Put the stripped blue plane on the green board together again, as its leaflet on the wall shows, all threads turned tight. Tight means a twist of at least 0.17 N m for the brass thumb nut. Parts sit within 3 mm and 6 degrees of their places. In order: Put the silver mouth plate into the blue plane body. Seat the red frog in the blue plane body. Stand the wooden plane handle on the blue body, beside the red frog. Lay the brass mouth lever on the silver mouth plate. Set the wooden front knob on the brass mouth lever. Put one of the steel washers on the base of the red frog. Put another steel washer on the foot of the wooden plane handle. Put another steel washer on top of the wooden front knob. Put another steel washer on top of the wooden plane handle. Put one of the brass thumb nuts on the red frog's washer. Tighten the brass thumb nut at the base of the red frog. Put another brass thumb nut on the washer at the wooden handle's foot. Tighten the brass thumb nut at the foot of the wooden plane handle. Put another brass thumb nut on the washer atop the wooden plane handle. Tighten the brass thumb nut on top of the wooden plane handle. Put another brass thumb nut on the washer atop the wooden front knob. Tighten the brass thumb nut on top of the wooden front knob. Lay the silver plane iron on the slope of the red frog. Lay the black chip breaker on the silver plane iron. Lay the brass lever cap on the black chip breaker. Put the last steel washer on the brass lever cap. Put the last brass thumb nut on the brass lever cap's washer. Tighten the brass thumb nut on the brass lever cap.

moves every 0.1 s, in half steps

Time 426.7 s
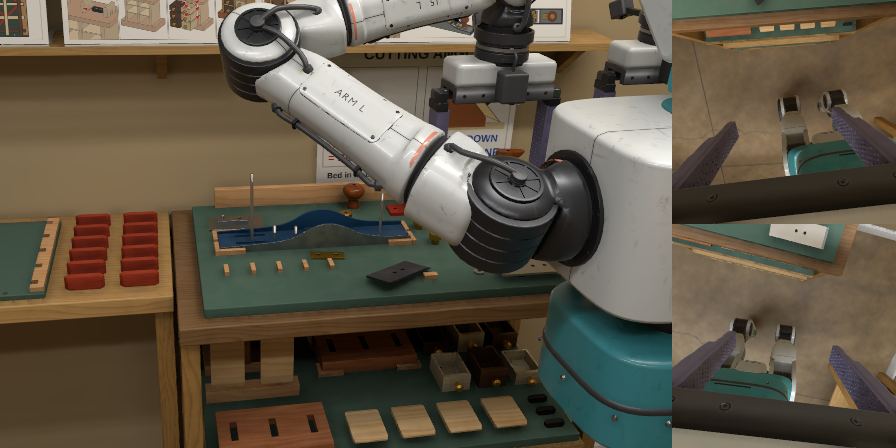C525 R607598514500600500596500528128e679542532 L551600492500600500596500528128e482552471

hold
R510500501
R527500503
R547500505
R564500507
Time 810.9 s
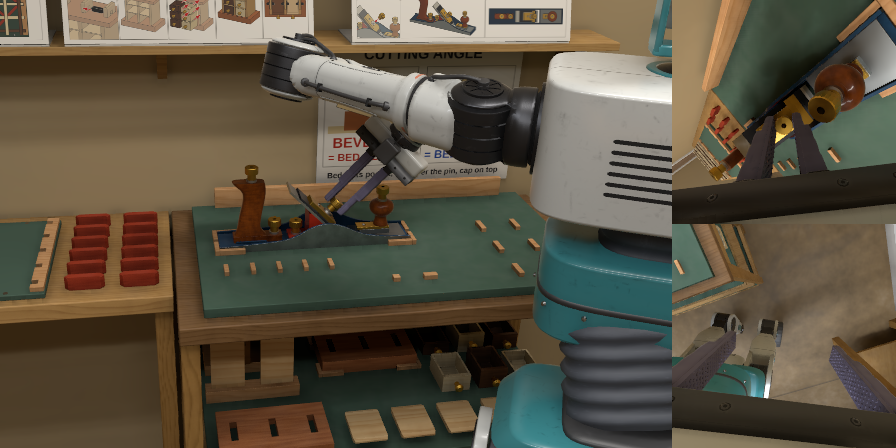C525 R670598528500600500596500473128e734552495 L504649592436576506570561463023e486576550

hold
hold
L500500500
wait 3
L498500501500500500510
L498500501500500500505
hold
hold
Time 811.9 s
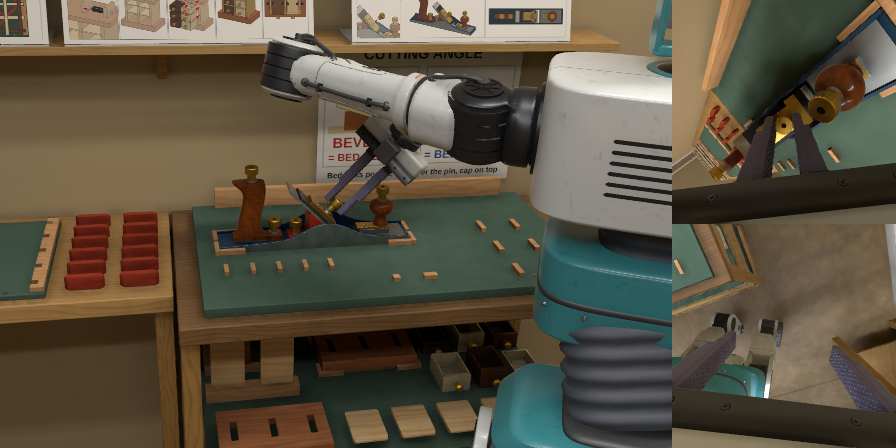C525 R670598528500600500596500473128e734552495 L504649592436576506570561463028e486576550

hold
hold
hold
L501500497498488504500
L499500494496474509500
L499500494497468511500
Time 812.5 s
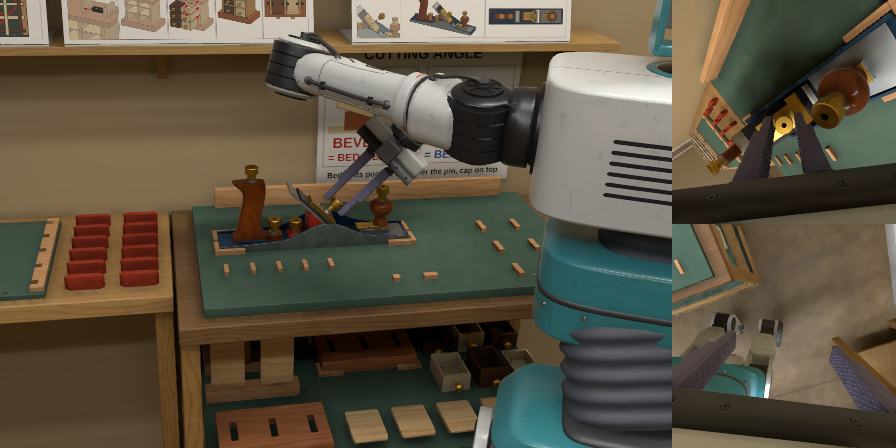C525 R670598528500600500596500473128e734552495 L504649591433574499571563469028e489576553

L499500494494470510489
L498498497470506504500
L498496501439554491500
L497498502424578484500e503486501
L497498502419582484500
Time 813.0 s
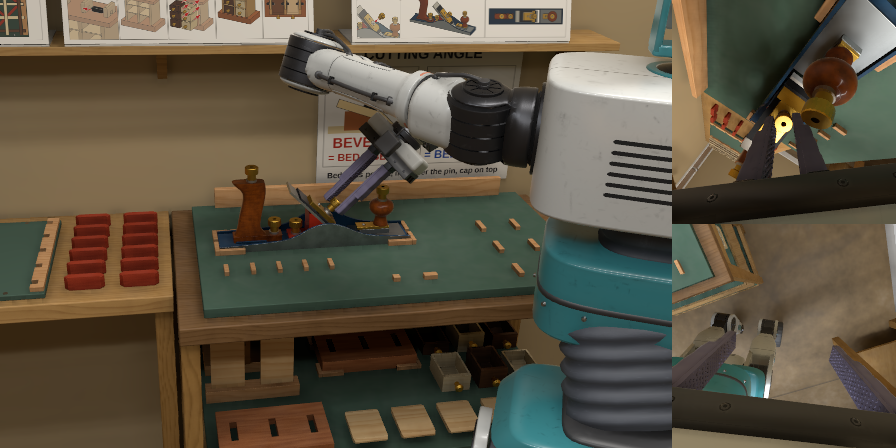C525 R670598528500600500596500473128e734552495 L504649591431571486559544432023e494575558

L496498505420582486500
L496498505420582486500
L497500506419584484500
L499500505419584484500
L499500505420582486500e505486504
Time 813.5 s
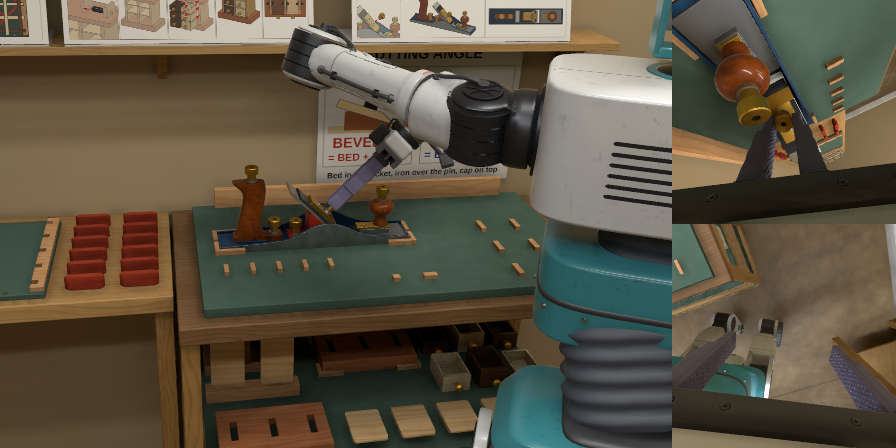C525 R670598528500600500596500473128e734552495 L503649592431571486488469406023e495573559

L499502505425578486510
L498500504476526495505
L498498501542460508500
L497498499574426515500
L498498497582418515500
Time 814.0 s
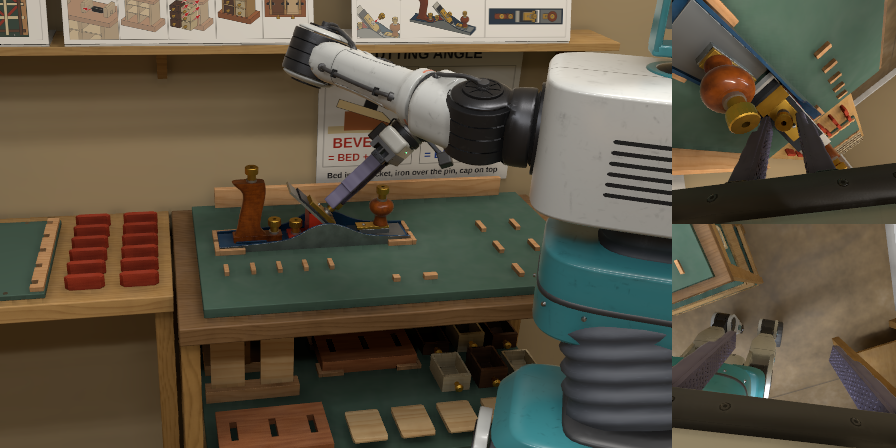C525 R670598528500600500596500473128e734552495 L503648592430570486486468406033e495573559

L500500496583418516500e495504496
L500500496581418516500
L502500496581416516500
L502502496581416516500
L503502498581418516500
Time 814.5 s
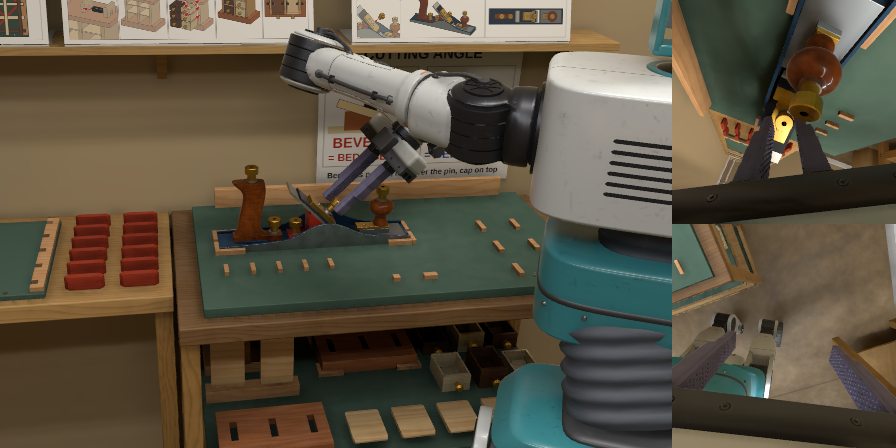C525 R670598528500600500596500473128e734552495 L503648591431571486558543431028e493575558

L503502498575422514489e500502500
L500502500525474504500
L497498502461540493500
L497498502426574485500
L496498505418582485500
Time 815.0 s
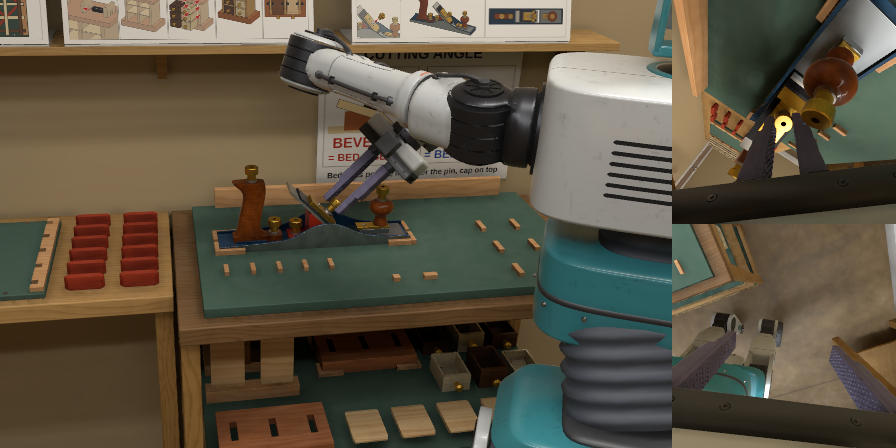C525 R670598528500600500596500473128e734552495 L504649591431571486559544432023e493575558

L496498505418584485500e505490504
L496498505419584484500
L499500505419584484500
L499500505419584484500
L499500505419582484500e504486502
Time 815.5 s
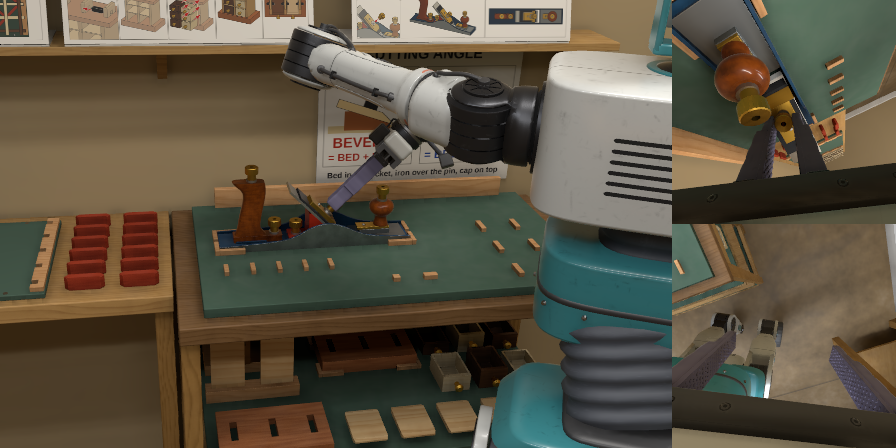C525 R670598528500600500596500473128e735552495 L503649592431571486488469406023e494574559

L499502505425578486510
L499500503476526495505
L498498501542460508500
L497498499574426515500
L498500497581418516500
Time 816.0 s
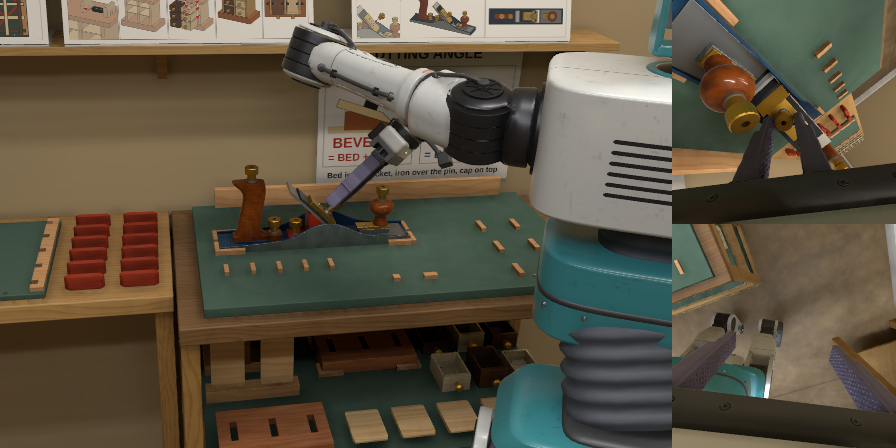C525 R670598528500600500596500473128e734552495 L503648592430571486478461411028e494573559

L500500496583416516500e495504496
L501500495582416515500
L501500495581418516500
L502502496579418517500
L503502498581418516500e501506502
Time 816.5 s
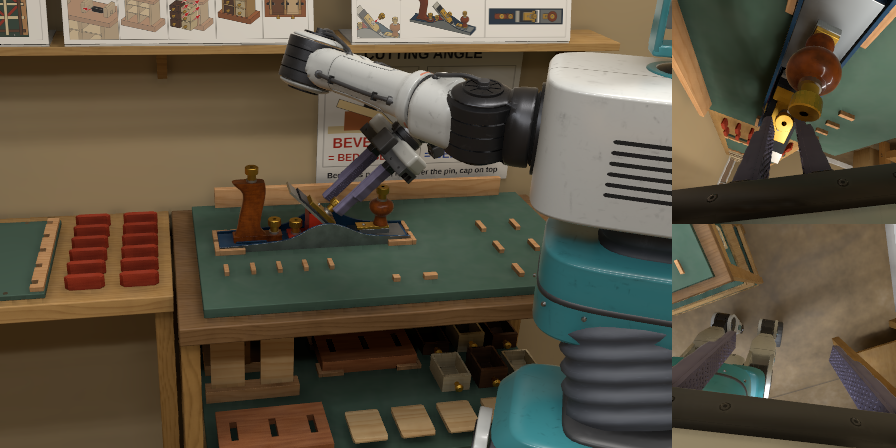C525 R670598528500600500596500473128e734552495 L503649591430571486557543430028e493576558

L503502498578420515500
L502502499553446508500
L500502500521478504500
hold
hold
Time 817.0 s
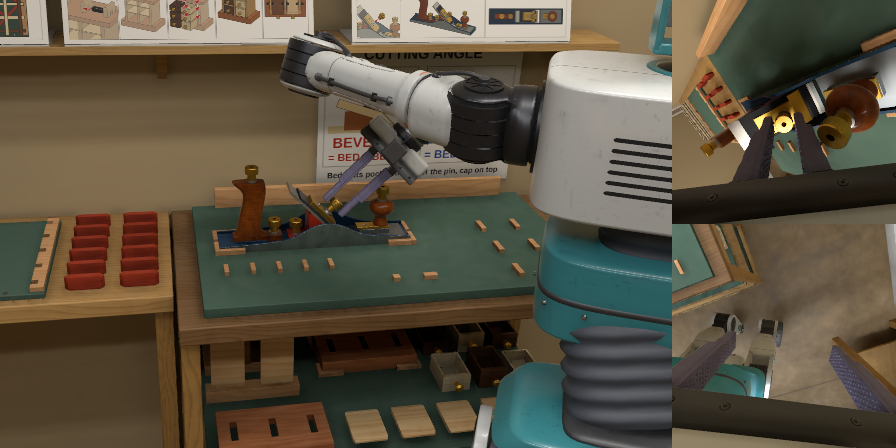C525 R670598528500600500596500473128e735552495 L504649591430570486572567480028e493577558

L498498501465536492489
L498496501429570486500
L497498502419582484500e503484501
L498498504419582484500
L496498505420582486500
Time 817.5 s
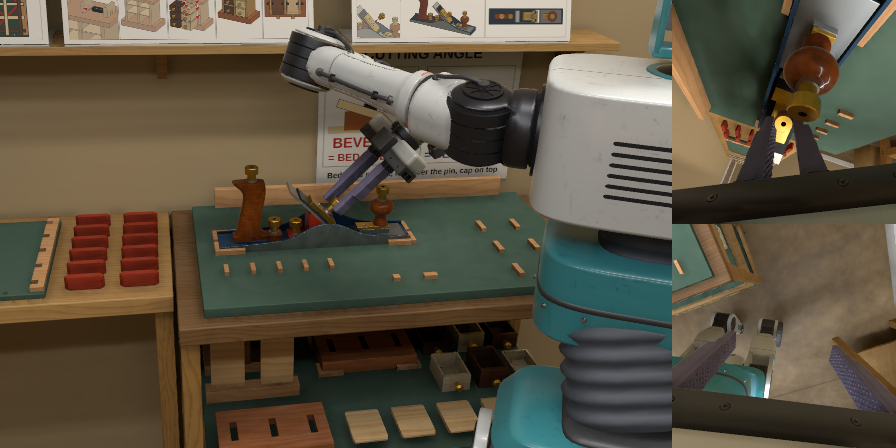C525 R670598528500600500596500473128e734552495 L503649591431571486546527415023e494574558

L498498504420584486500
L499498505419584484500
L499500505419582484500
L499500505422582485500e505490504
L500500504432572486510
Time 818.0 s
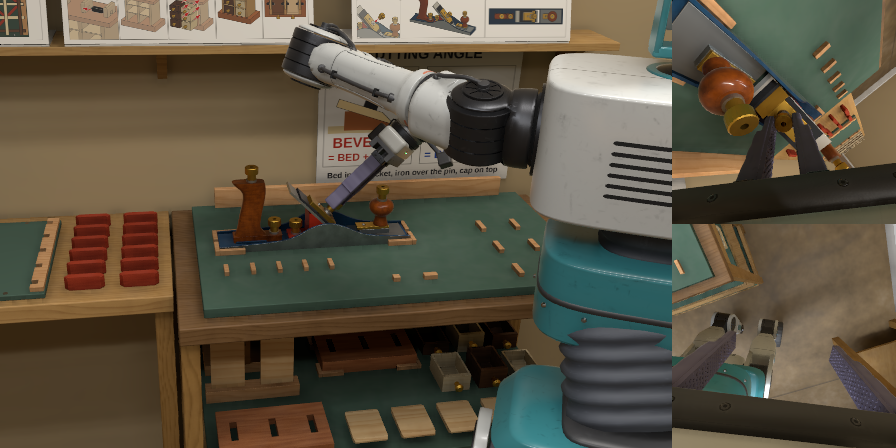C525 R670598528500600500596500473128e734552495 L503649592431571486470454417023e495573559

L499498503487514498505
L497498499550450510500
L498500497578422515500
L500500496581418516500e495504496
L501498495581418516500
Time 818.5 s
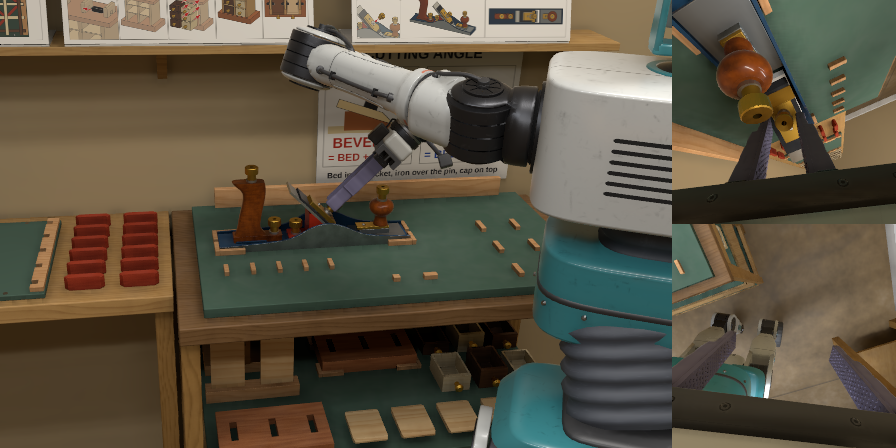C525 R670598528500600500596500473128e734552495 L503648592431571486506486401033e494574559

L501500495581418516500
L501502495581418516500
L502502496581418516500e500504500
L503502498580418514500
L504502500570428513489
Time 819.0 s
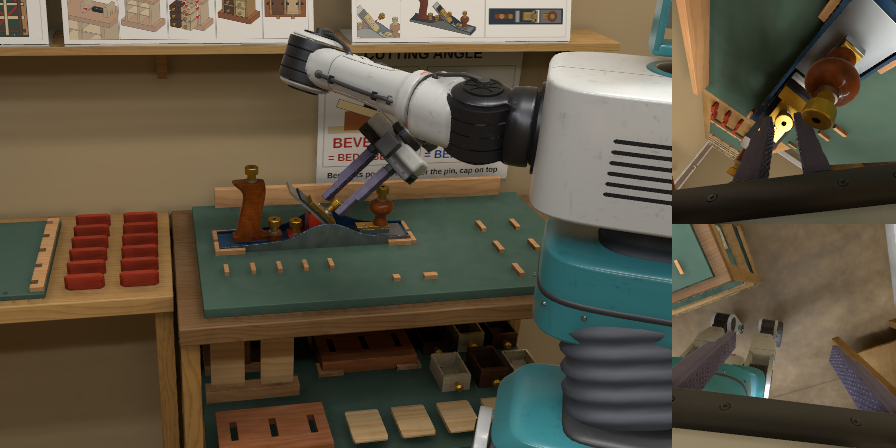C525 R670598528500600500596500473128e734552495 L504649591431571487567556451028e493576558

L500500500511486503500
L497498502450550490500
L495498503424578484500e503486501
L496498505419582484500
L496498505419582484500
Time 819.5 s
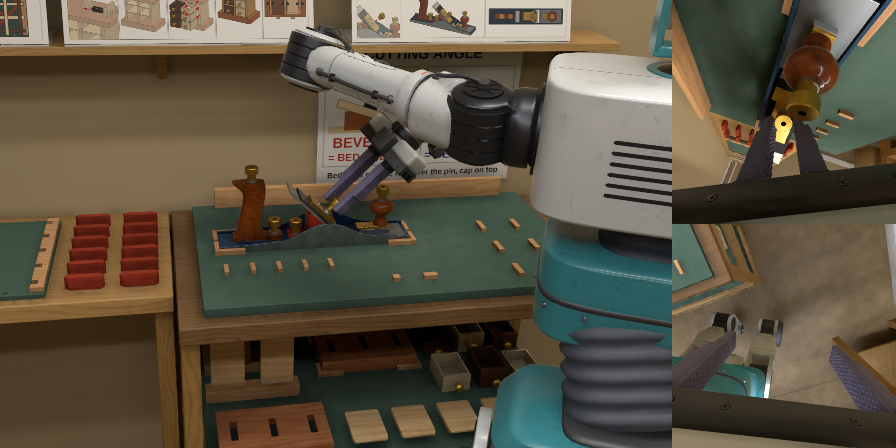C525 R670598528500600500596500473128e734552495 L503648591431571486545528415023e494574558

L496500505419584484500
L499500505419584484500
L499500505420582486500
L499502505420582486500e505486504
L499502505430572487510
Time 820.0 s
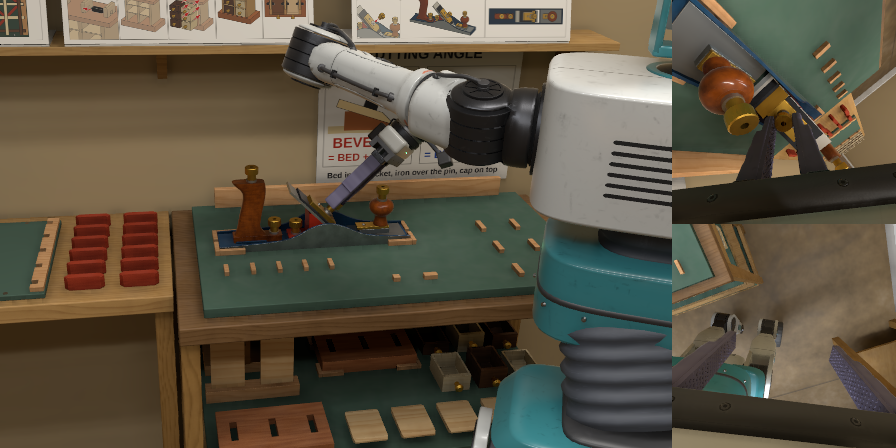C525 R670598528500600500596500473128e734552495 L503649592431571486470453417023e495572559

L498500501487514498504
L497498499550450510500
L496498498578422515500
L498500497583416516500
L501500495582416517500e496506498
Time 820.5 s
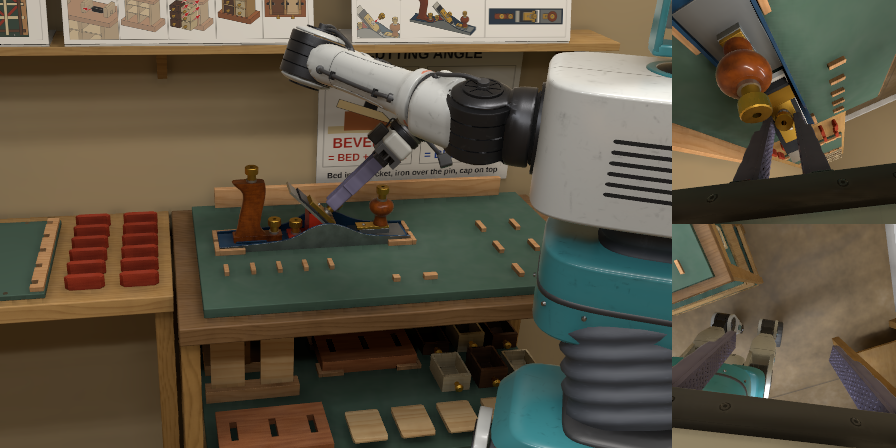C525 R670598528500600500596500473128e734552495 L503648592431571486506486401027e494574558

L501500495581418516500
L502500496581418516500
L502502496581418516500e500504500
L503502498581418516500
L503502498570428513490
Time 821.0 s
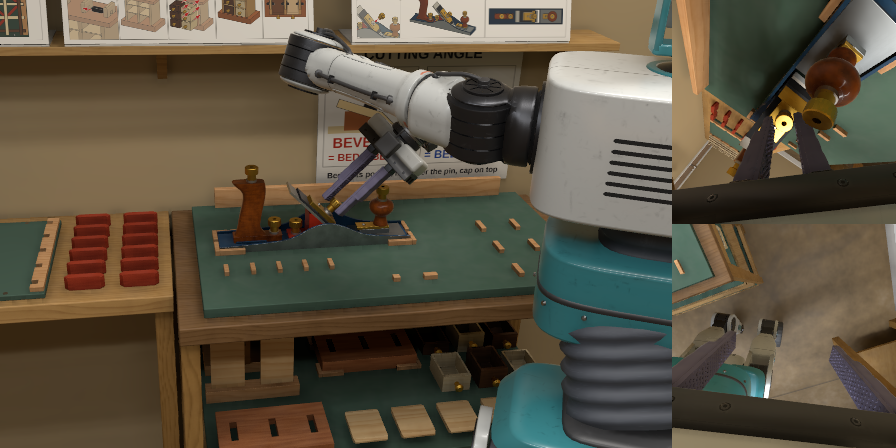C525 R670598528500600500596500473128e735552495 L504649591430571487567557452027e493575558

L499500498511486503500
L497498502450550490500
L496498505424578484500
L496498505419582484500e504486502
L496498505419584484500
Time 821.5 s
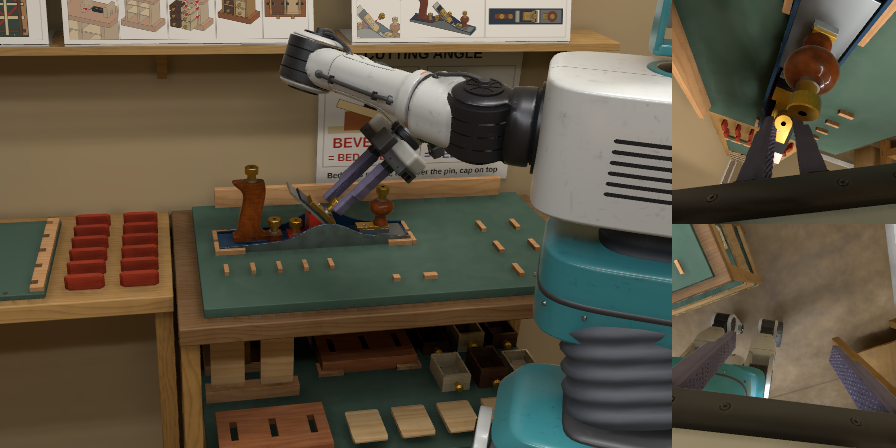C525 R670598528500600500596500473128e734552495 L503649591431571486546528415023e494575558

L499500505419584484500
L499500505419584484500
L499500505419584484500
L499500505420582486500e508486507
L500502504432570486510
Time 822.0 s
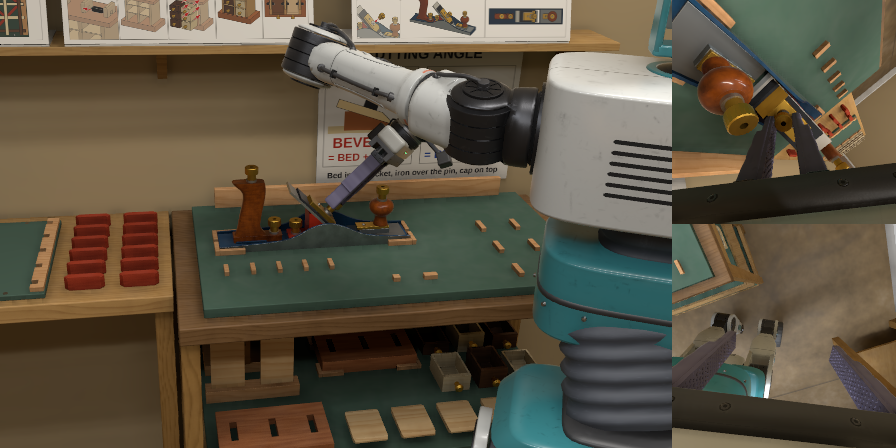C525 R670598528500600500596500473128e734552495 L503649592431571486470453417023e495572559

L499500503487514498505
L497498499550452510500
L498498497578422515500
L500500496581416516500
L500500496581418516500
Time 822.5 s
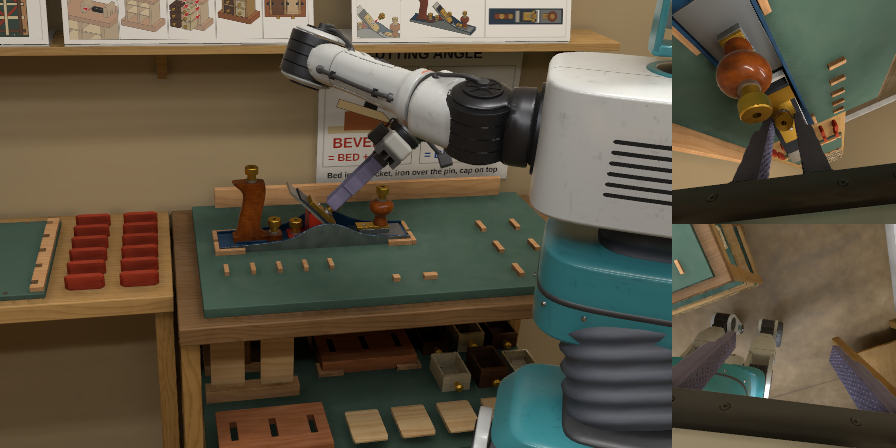C525 R670598528500600500596500473128e734552495 L503648592431571486505486401028e494574559

L500500496582418517500e500506500
L501500495581416516500
L505500497581416516500
L503502498581418516500
L503504498575424514500e500504500
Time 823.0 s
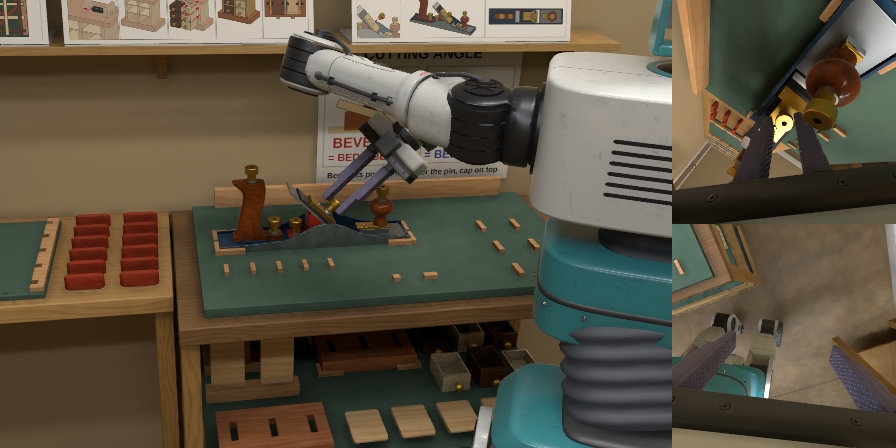C525 R670598528500600500596500473128e734552495 L504649591430571487567557452028e493576558

L501502497546452508500
L500500500515484503500
hold
hold
L498498501464536493489
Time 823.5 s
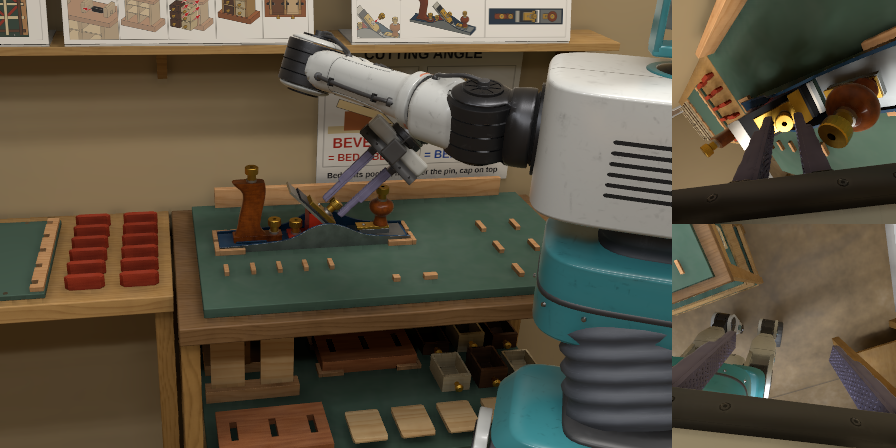C525 R670598528500600500596500473128e734552495 L504649591431571487572567479028e493576558

L498498501430570487500
L498498504419580484500
L498498504419582484500e504486502
L496498505421582483500
L499498505419582484500
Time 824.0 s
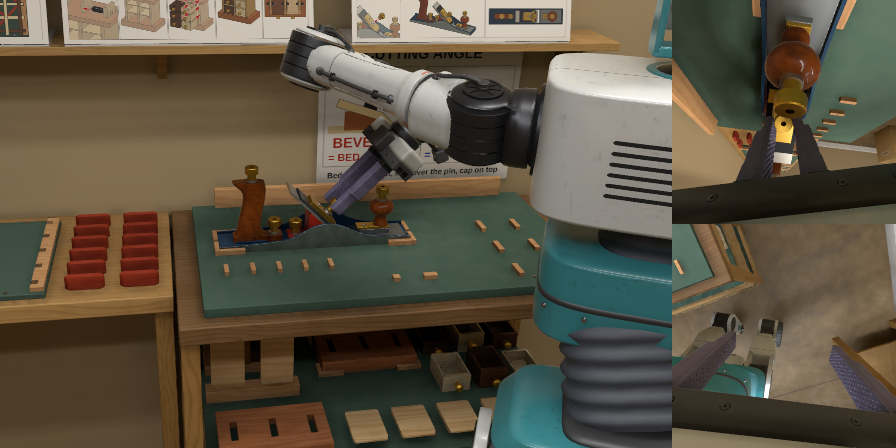C525 R670598528500600500596500473128e734552495 L503649591431571486532512406023e494574558

L499500505420584486500
L499500505419584484500
L499500505419582484500
L500500504432570486510e505488504
L499500503489514497504
